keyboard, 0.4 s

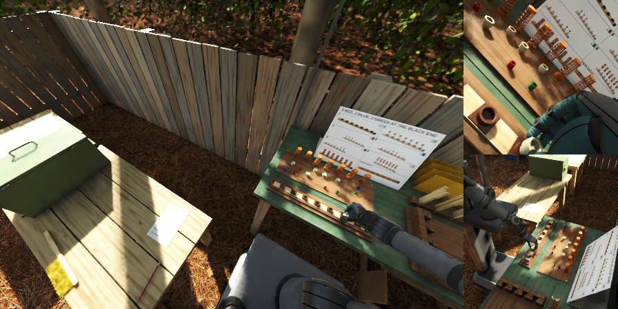R 491 673 220, 2 100 3, 52 -3 85, 11, tips 12 28 103, 20 51 105, 4 52 105. Base. Camera 726, 0 77 64, 100 0 0

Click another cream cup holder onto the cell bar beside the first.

> a1 f9 s1 i1 l1 x11
